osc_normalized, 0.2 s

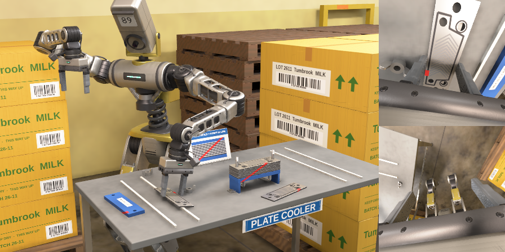R 397 -69 328, 0 0 -100, 0 -100 0, 110. L 470 419 20, 17 -10 -98, 85 -48 20, 57. Base. Camera 1770 1291 658, -82 -51 -25, -52 85 -2

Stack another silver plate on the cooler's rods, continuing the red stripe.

[0.000, 0.000, 0.000, 0.000, 0.000, 0.000, -1.00, -0.001, 0.001, 0.007, 0.000, 0.000, 0.000, 0.29, 0.000, 0.000, 0.000]
